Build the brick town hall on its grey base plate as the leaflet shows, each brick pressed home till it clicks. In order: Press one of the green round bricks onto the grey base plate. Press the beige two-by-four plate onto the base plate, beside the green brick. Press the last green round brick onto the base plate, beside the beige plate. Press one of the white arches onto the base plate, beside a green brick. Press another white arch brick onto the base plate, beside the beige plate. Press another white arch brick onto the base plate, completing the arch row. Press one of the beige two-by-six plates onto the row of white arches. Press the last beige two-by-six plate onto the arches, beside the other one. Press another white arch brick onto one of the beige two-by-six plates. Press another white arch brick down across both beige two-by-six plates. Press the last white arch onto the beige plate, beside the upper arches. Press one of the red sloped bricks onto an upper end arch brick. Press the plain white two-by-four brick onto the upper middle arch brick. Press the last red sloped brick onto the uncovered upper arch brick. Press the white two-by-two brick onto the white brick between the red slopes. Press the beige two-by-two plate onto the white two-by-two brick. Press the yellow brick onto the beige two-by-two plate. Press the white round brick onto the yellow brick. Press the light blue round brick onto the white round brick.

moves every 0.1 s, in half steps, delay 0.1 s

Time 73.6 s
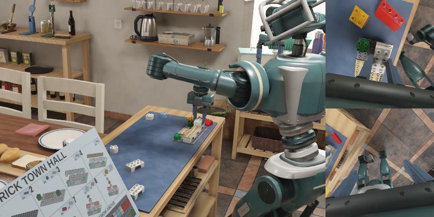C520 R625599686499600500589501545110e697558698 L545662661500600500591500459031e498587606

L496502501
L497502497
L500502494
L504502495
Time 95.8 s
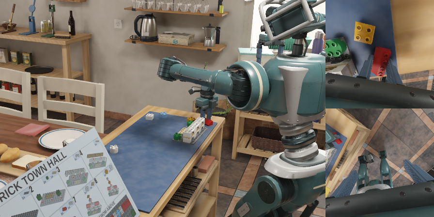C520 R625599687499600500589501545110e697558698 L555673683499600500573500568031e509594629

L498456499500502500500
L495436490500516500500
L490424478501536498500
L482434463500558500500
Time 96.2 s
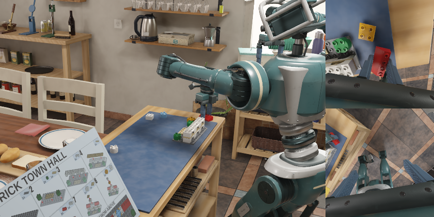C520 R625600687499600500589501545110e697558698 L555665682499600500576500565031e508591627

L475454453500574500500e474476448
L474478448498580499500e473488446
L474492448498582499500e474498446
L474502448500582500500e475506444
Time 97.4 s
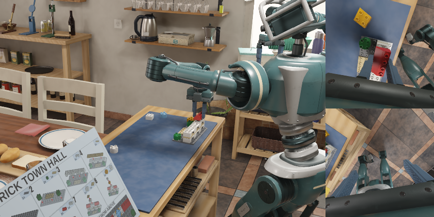C520 R625600687499600500589501545110e697558698 L544657661500600500591500460031e498588604

L503510505
L503510503
L502508501
L499504498
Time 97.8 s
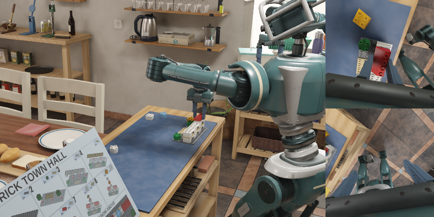C520 R625600687499600500589501545110e697558698 L545659662500600500592500460031e498589605

L499502498
L501500498
L504500499
L503502503
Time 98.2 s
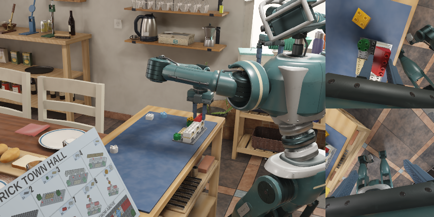C520 R625600687499600500589501545110e697558698 L545659662500600500592500460031e498589605

L500502506
L496502505
L493502502
L494502498
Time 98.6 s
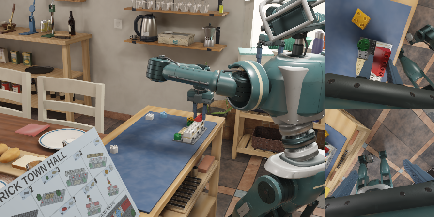C520 R625599686499600500589501545110e697558698 L545659662500600500592500460031e498589606

L499502498
L501506498
L501512498
L499516496
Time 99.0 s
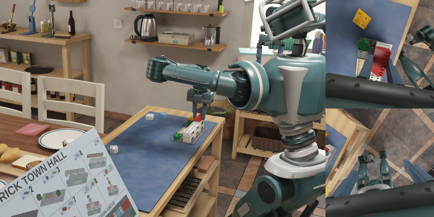C520 R625600687499600500589501545110e697558698 L545659662500600500592500460031e498589605

L499522496
L499526496
L498528493
L498528493
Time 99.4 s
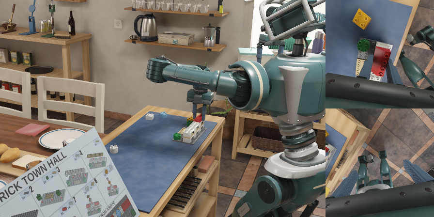C520 R625599686499600500589501545110e697558698 L545660662500600501592501460031e498590605

L498530493
hold
hold
L501514496
L502502499496502499510
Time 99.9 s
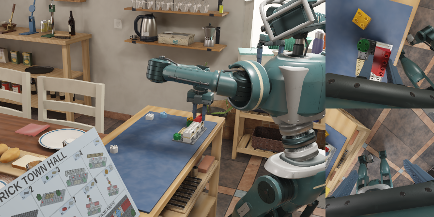C520 R625600686499600500589501545110e697558698 L545660662499600501592501460031e498590605

L502498499496502499507
hold
hold
L499494502
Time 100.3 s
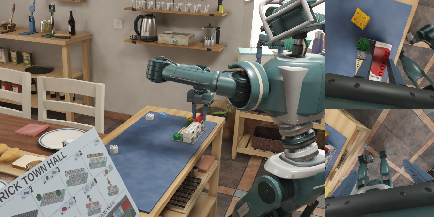C520 R625599687499600500589501545110e697558698 L545660662500600500591500459038e498590606

L499470502
L495448496502498501505
L469452472502488501500
L438474444500478500506
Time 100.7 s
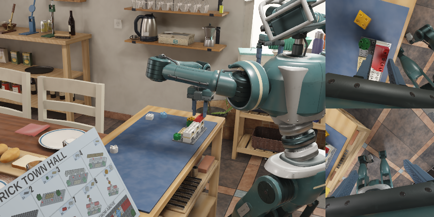C520 R625599687499600500589501545110e697558698 L545654662500600500591500460042e498587604

L413492421498472499500e482508373
L402500410500468500500
L399506407500466500500
L397508406500464500500
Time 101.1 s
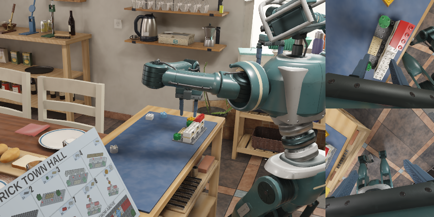C520 R625600687499600500589501545110e697558698 L529651647500600500597500477048e495589580

L393510405498464501500
L393510405498464501500
L395512406498466501500
L395512406499466502500
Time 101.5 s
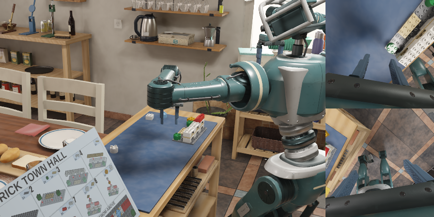C520 R625599687499600500589501545110e697558698 L507653627501600500600499503048e501598552

L393510405499464502500e547528428
L393510405499464502500e543526442
L393510405498466501500e534520458
L393512405498466501500e526514470
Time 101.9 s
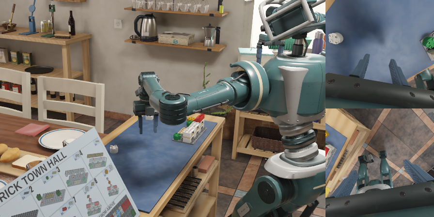C520 R625599687499600500589501545110e697558698 L485655608500600501596499528048e511604536

L391510404498464501500e516508482
L391510404499464502500e506504493
L393510405499464502500
L393512405497464503500
